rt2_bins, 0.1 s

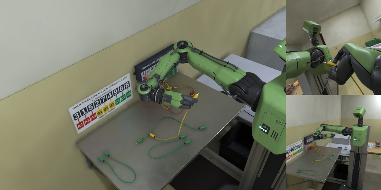R 237 -273 340, -83 45 -33, 28 85 45, 2, tips 18 35 106, 19 57 108, 7 46 62, -10 44 55. Base. Camera 798 263 1030, -38 -66 -65, -83 55 -8

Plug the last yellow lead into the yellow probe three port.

0 128 128 135 128 128 128 255 128 128 128 128 128 128 128 128 128 128 128 128 128 128 128
